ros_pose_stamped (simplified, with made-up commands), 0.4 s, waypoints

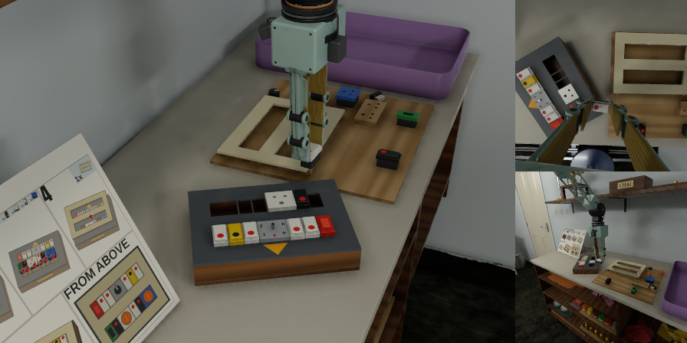R 964 -47 123, -2 -1 -100, -9 -100 1, 45. Base. Camera 614 936 758, 35 -75 -56, -91 -41 -1
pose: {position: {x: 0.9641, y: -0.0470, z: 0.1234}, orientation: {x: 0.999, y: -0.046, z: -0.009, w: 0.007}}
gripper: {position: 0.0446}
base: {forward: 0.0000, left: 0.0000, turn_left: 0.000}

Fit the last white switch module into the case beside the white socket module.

pose: {position: {x: 1.0041, y: 0.0535, z: 0.1202}, orientation: {x: 0.976, y: 0.219, z: -0.004, w: 0.001}}
gripper: {position: 0.0359}
base: {forward: 0.0000, left: 0.0002, turn_left: 0.000}
